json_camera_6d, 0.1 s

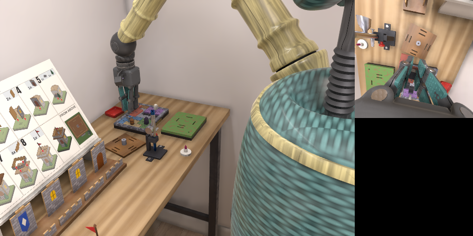R -173 -47 1340, 4 88 48, -85 -23 48, 15. Base. Camera 1574, -3 -87 -49
{"arm": {"position": [-0.173, -0.047, 1.340], "rotation": [-0.527, 0.424, -0.736, -0.849, -0.227, 0.477], "gripper": 0.015}, "base": [0.000, 0.000, 0.000]}

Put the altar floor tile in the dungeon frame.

{"arm": {"position": [-0.157, -0.059, 1.401], "rotation": [-0.490, 0.436, -0.755, -0.871, -0.215, 0.441], "gripper": 0.010}, "base": [0.000, 0.000, 0.000]}
